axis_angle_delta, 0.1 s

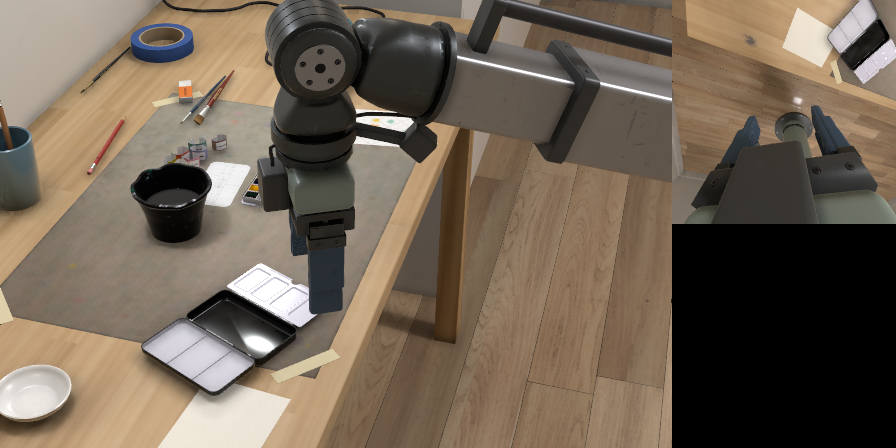R 774 -226 1040, 0 -1 -100, -27 -96 1, 75. Camera 1116 471 1634, -38 -73 -58, -88 47 -1

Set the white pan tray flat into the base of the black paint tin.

position: -1.6 -4.9 0.6; rotation: -0.04 -0.03 -1.00 10.0
